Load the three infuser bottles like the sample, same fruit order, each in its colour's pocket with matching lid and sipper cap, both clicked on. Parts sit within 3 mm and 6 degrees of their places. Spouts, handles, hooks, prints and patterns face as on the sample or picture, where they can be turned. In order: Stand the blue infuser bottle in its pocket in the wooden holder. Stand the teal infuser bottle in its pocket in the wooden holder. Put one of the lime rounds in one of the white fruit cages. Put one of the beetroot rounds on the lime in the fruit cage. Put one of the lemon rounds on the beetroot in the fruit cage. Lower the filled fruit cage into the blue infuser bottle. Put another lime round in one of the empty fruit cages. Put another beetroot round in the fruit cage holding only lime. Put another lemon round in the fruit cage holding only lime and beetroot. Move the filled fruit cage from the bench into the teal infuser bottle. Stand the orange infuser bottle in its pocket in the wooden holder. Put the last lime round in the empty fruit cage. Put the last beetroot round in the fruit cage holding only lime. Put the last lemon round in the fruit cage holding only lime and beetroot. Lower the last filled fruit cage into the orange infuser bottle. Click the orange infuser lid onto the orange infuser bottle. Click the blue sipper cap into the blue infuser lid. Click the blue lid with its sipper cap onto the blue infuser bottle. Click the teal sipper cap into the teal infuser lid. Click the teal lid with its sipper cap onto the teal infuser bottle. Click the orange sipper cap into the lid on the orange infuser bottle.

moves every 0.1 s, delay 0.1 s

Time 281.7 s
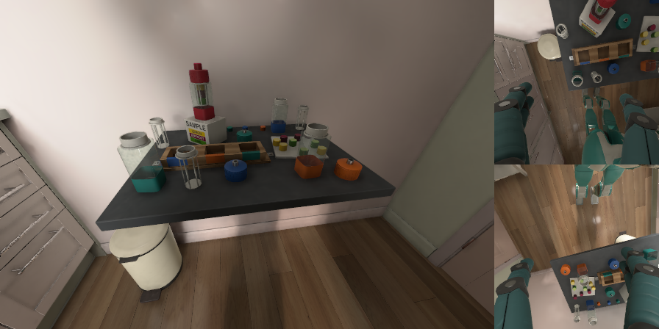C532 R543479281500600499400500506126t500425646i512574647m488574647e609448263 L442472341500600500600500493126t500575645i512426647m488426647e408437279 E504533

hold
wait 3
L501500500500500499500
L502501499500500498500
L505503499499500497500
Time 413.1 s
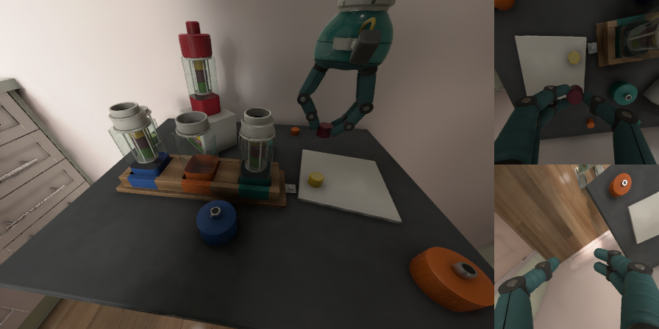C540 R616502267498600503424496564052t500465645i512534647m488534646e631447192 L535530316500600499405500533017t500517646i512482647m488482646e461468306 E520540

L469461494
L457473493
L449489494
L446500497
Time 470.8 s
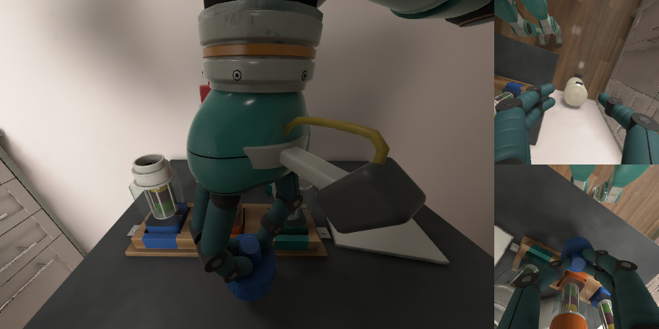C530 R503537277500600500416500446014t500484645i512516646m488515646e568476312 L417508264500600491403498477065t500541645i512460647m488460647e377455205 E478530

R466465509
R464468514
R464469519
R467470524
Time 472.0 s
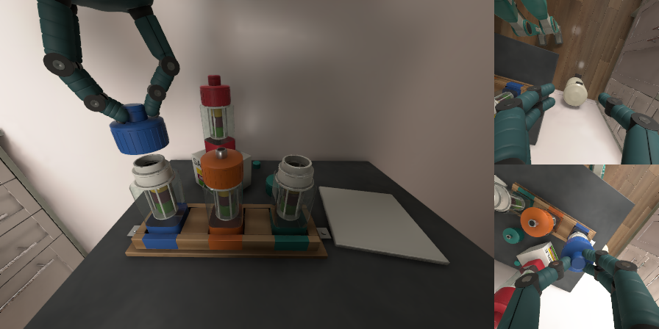C530 R471510301500600499416500446014t500484645i512516646m488515646e544460309 L417508264500600491403498477065t500541645i512460647m488460647e377455205 E478530

hold
hold
hold
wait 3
R500503499
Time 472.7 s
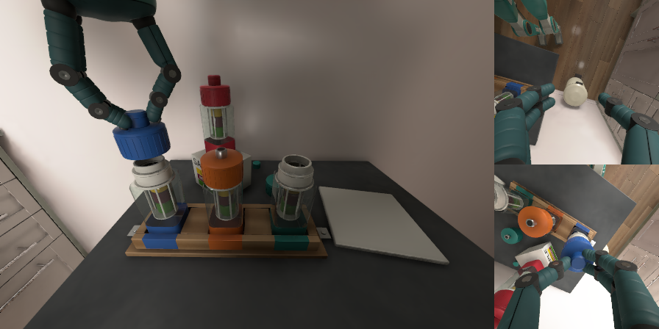C530 R470511301500600499416500446014t500484645i512516646m488515646e544461310 L417508264500600491403498477065t500541645i512460647m488460647e377455205 E478530

R500506498
R500508498
R500509499
R500510499
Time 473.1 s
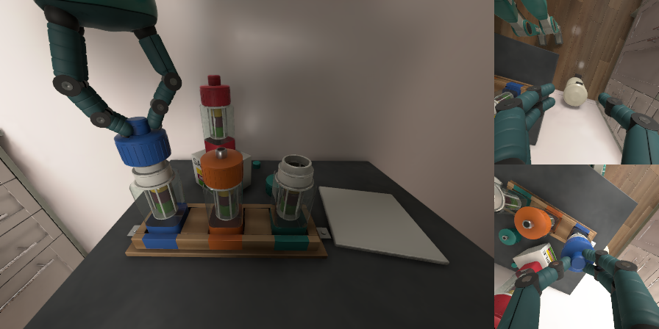C530 R470513300500600499416500447014t500484645i512516646m488515646e544462310 L417508264500600491403498477065t500541645i512460647m488460647e377455205 E478530

R500510500
R500509500
R500509500
R500509500
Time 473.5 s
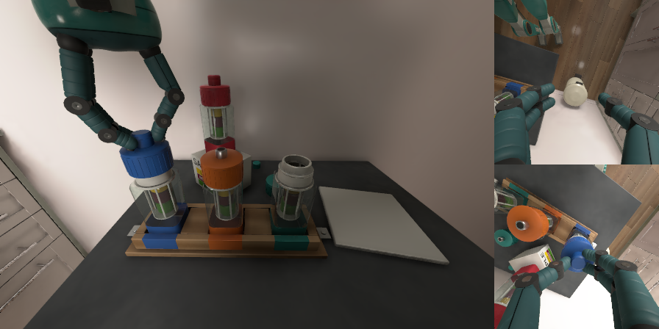C530 R470517300500600499416500447014t500484645i512516646m488515646e544464310 L417508264500600491403498477065t500541645i512460647m488460647e377455205 E478530

R500507500
hold
R500501500
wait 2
R500502500
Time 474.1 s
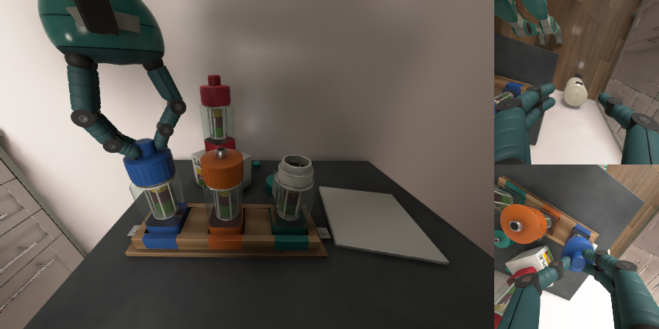C530 R471520300500600499416500447014t500484645i512516646m488515646e544466310 L417508264500600491403498477065t500541645i512460647m488460647e377455205 E478530

R500505500
R500507499
R500508499
R500511500
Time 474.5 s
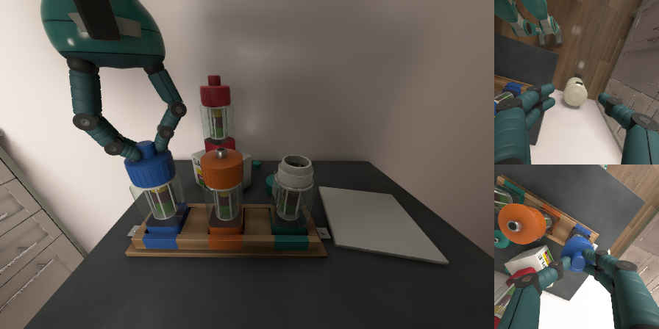C530 R470521300500600500415500447014t500484645i512516646m488515646e544467310 L417508264500600492403498477065t500541645i512460647m488460647e377455205 E478530

R500513500
R500513500
hold
R501510500
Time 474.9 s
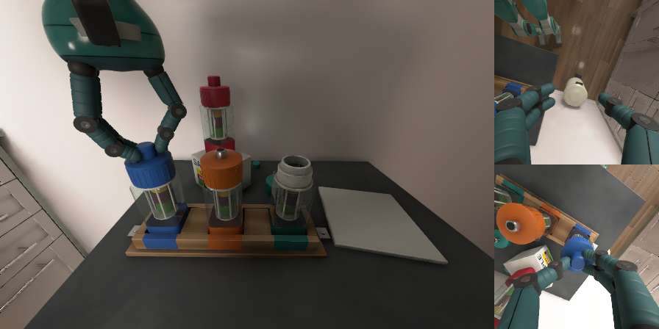C530 R470521301500600500416500447014t500484644i512515646m488514646e543467310 L417508264500600491403498477065t500541645i512460647m488460647e377456206 E478530

R501507500
R501503500
R501499500
R501496500
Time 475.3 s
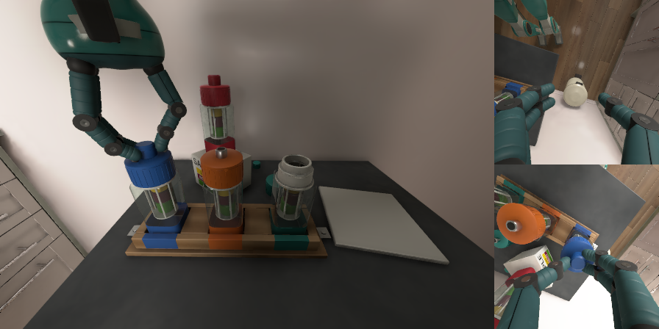C530 R470521300500600499416500446014t500484645i512516646m488514646e544467310 L417508264500600491403498477065t500541645i512460647m488460647e377455206 E478530

R500494499
R500494500
R500496500
hold
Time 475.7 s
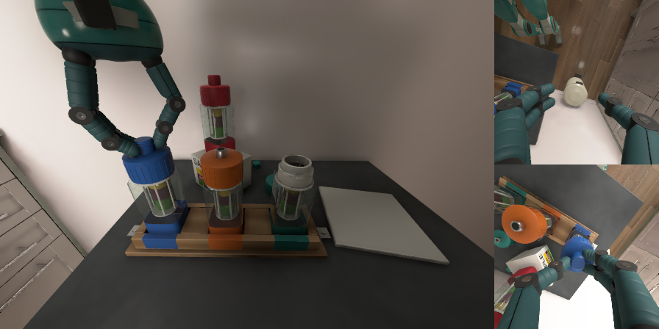C530 R471519300500600499416500446014t500484645i512516646m488515646e544466310 L417508264500600492403498477065t500541645i512460647m488460647e377455205 E478530

hold
hold
R500501499498500499500
R501503499497500498500
R501504499
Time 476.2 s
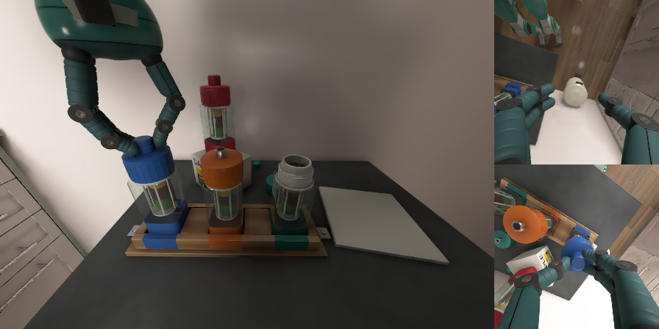C530 R471519300501600498416500447014t500484645i512516646m488515646e544466310 L417508264500600492403498477065t500541645i512460647m488460647e377455205 E478530

R501504500499500499500
R500503500
R500503500t500508497i500494498m500494498
R500501500t500503499i500498499m500498499
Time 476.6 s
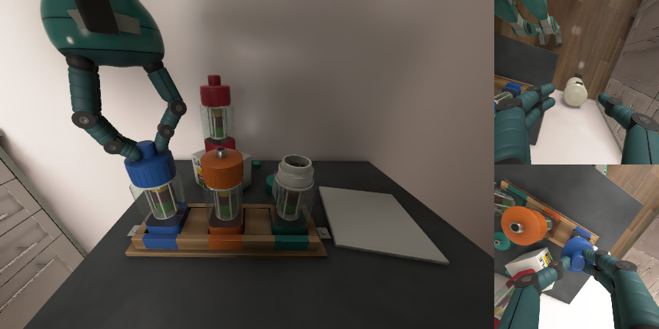C530 R471521300502600496416500446014t500484645i512516646m488514646e543467310 L417508264500600491403498477065t500541645i512460647m488460647e377455205 E478530

Rt500499500i500501500m500501500
Rt500498500i500502500m500502500
Rt500497500i500503500m500503500
Rt500496500i500504500m500504500
Rt500495500i500505500m500507500
Rm500505500
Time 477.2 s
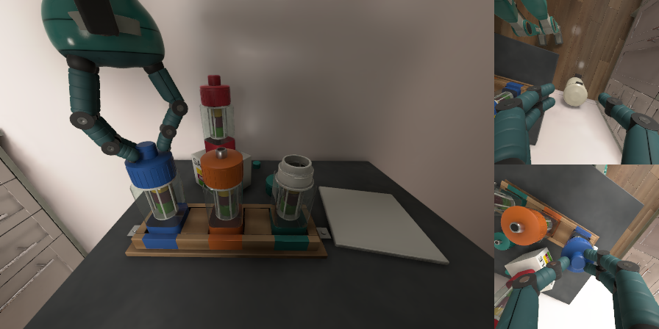C530 R471521300502600496416500446021t500481645i512519647m488518646e543467310 L417508264500600491403498477065t500541645i512460647m488460647e377455205 E478530

R500500500t500497500
R500496500
R500491500
R501481501
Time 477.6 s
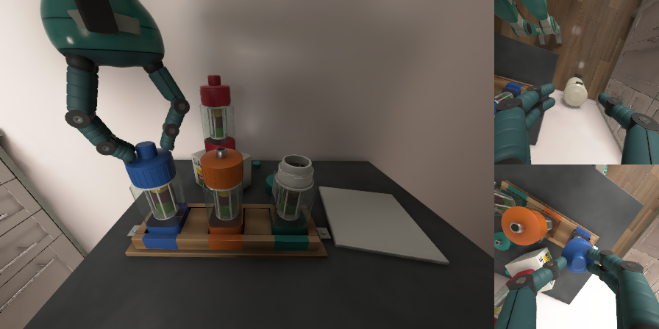C530 R471520300502600496416500446030t500476645i512523647m488523646e543467310 L417508264500600491403498477065t500541645i512460647m488460647e377455205 E478530

R501470502500501500500
R503460504500503500500e502475499
R505454507501504500500e503471499
R511456516501504500500e509475499
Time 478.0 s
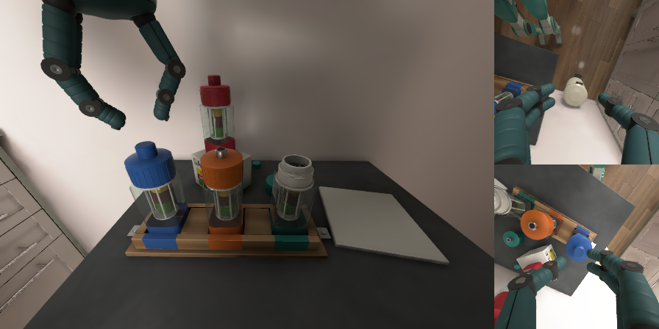C530 R471508301502600496415500448030t500476645i512523647m488523646e543460309 L417508264500600491403498477065t500541645i512460647m488460647e377455205 E478530

R519467528500503500500e517480501
R525478537500504500500e525479501
R528492541500504500500e526489502
R529497543501504500500e525497503
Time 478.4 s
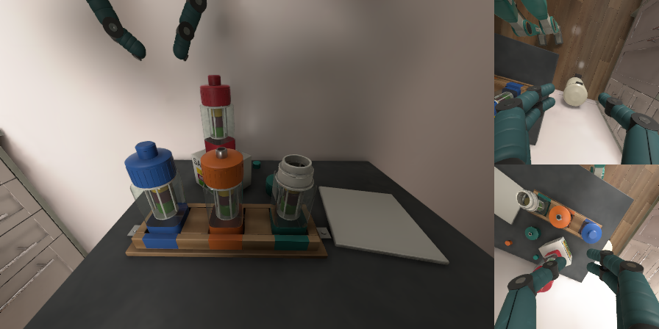C530 R479493311501600497412500453030t500476645i512523647m488523646e551450310 L417508264500600491403498477065t500541645i512460647m488460647e377455206 E478530

R531501543501504499500e523502503
R530502543501504499500e520502502
R529499543501503500500
R530501543500503500500
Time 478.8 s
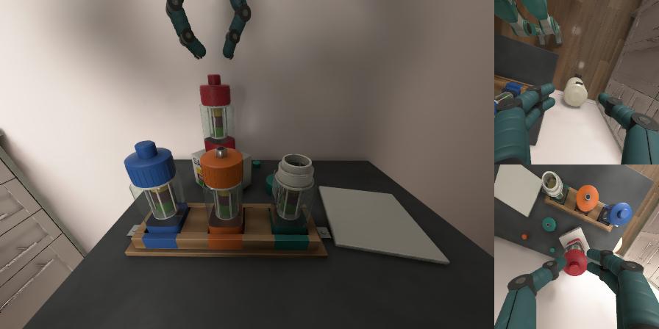C530 R492492330501600498409500459030t500476645i512523647m488523646e561449311 L417508264500600491403498477065t500541645i512460647m488460647e377455205 E478530

R531503543501504500500
R528511540501504500500
R524523536501504500500
R517537525501504500500
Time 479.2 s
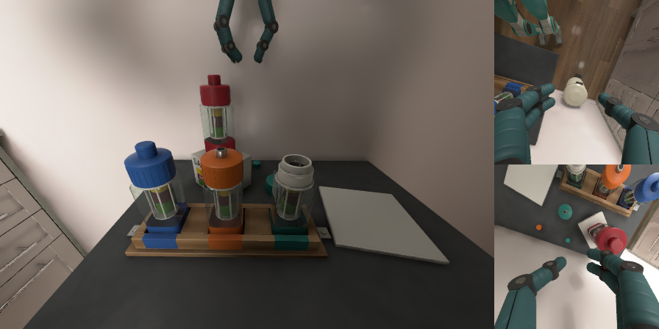C530 R505494348501600498407500464030t500476645i512523647m488523646e566451311 L417508264500600492403498477065t500541645i512460647m488460647e377455205 E478530

R510546515501504500500e508520502
R505551507501504500500e506521502
R502551503501504500500e505525502
R501552502501503500500e503530501
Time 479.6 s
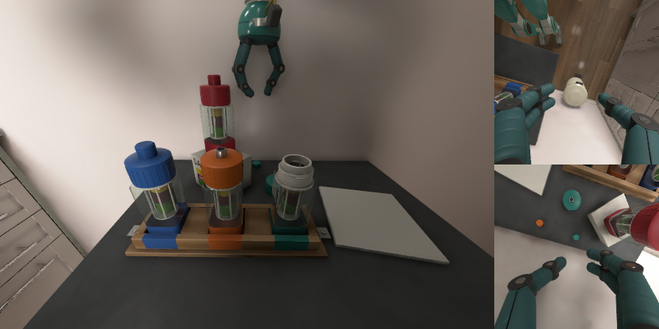C530 R510512356501600499405500469030t500476645i512523647m488523646e569460312 L417508264500600491403498477065t500541645i512460647m488460647e377455205 E478530

R501552502501503501500e502529500
R501550502501504501500e500525499
R502551502500504500500
R501543502500503500500
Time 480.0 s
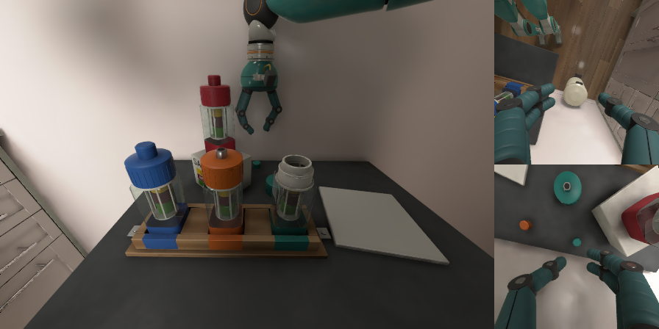C530 R511535357500600500403500475030t500476645i512523647m488523646e569472312 L417508264500600492403498477065t500541645i512460647m488460647e377455205 E478530

R501532502
R501522501501501501500
R501514500
R500506500
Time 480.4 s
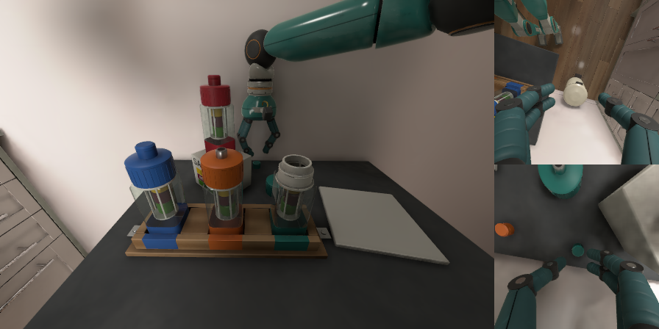C530 R512550358500600500402500478030t500476645i512523647m488523646e568480311 L417508264500600491403498477065t500541645i512460647m488460647e377455205 E478530

hold
hold
hold
hold
R500505499
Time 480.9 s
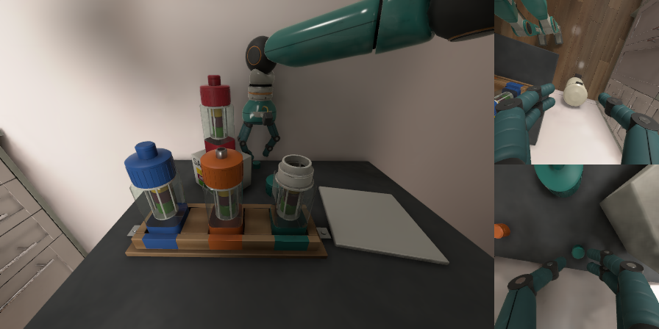C530 R512552358500600500402500478030t500476645i512523647m488523646e568481311 L417508264500600491403498477065t500541645i512460647m488460647e377455205 E478530

R500510498
R500514498
R500515499t500504500i500496500m500497500
R500513500i500495500m500496500
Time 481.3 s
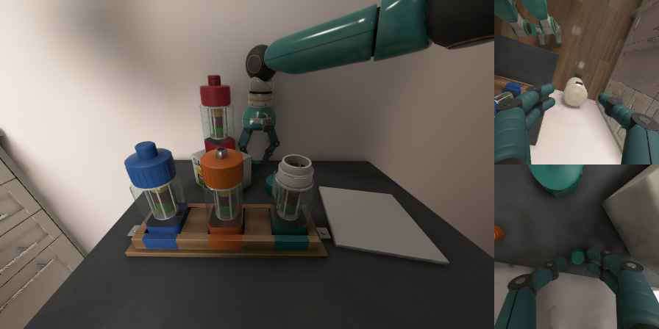C530 R512557357500600500402500478030t500476645i512523647m488523646e568483311 L417508264500600491403498477065t500541645i512460647m488460647e377455205 E478530

R500508500t500505500i500495500
R500504500t500505500i500495500m500496500
Rt500504500i500495500m500496500
Rt500504500i500495500m500496500
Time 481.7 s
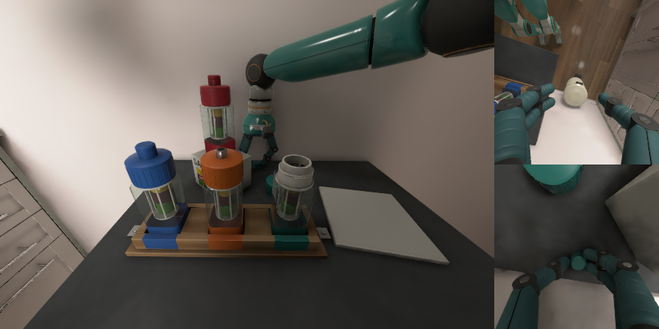C530 R512560357500600500402500478019t500482645i512517647m488518646e567485311 L417508264500600491403498477065t500541645i512460647m488460647e377455205 E478530

Rt500499500i500495500m500496500
Rt500503499i500498499m500499500
Rt500507497i500496498m500497499
Rt500512495i500494497m500494497
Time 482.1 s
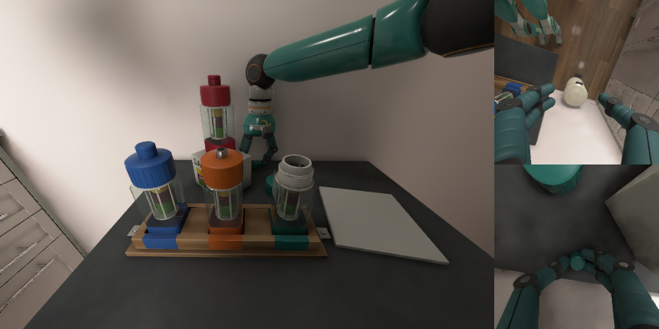C530 R512560357500600500402500478017t500482646i512515647m488516647e567485311 L417508264500600491403498477065t500541645i512460647m488460647e377455205 E478530

Ri500493497
R500499500i500492497m500492497
R500495500t500510497
R500489499
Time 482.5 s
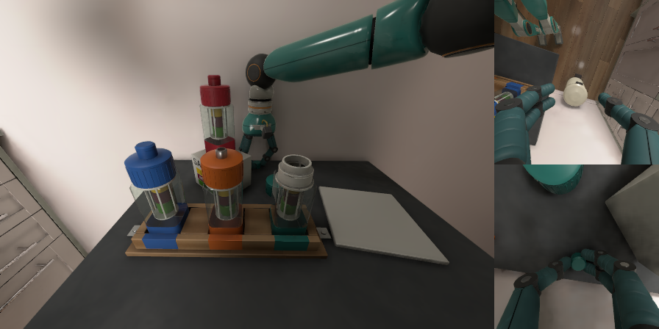C530 R512560357500600500402500478014t500484644i512515646m488516646e567485311 L417508264500600491403498477065t500541645i512460647m488460647e377455205 E478530

R501480497
R503471493500499500500e512482503
R506465485500498500500e520478502
R510465476499497500500e526479500
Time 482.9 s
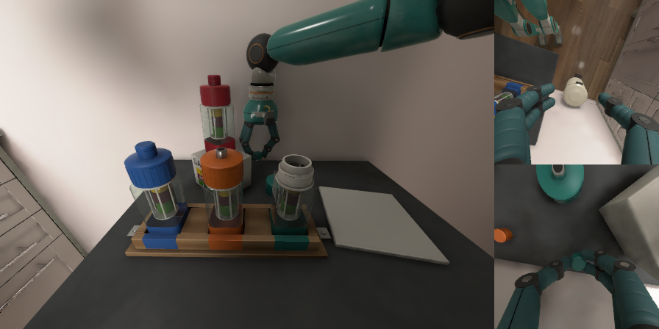C530 R512549355500600500403500477014t500484645i512515646m488516646e570480311 L417508264500600491403498477065t500541645i512460647m488460647e377455205 E478530

R514475467499497500500e531484497
R516486460499497500500
R516497458499497500500
R515503461500497500500
